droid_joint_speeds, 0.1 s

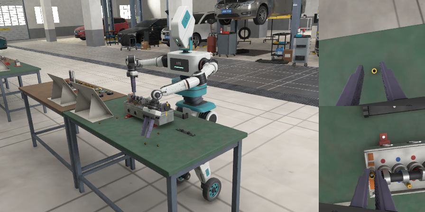R joints 75 64 -61 119 92 -106 -111, 386 -290 189, 0 1 -100, 27 96 1, 12. L joints 86 29 -101 54 82 -55 29, 712 264 65, 42 0 -91, -2 -100 0, 36. Torso joints 388. Base. Camera 1668 1564 763, -61 -73 -30, -76 65 -5

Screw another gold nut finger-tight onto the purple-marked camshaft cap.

[0.00, 0.00, 0.00, 0.00, 0.00, 0.00, 0.00, 1.00, -0.04, 0.00, 0.01, -0.04, 0.00, 0.03, -0.03, 0.72, 0.000, 0.000, 0.000, 0.00]
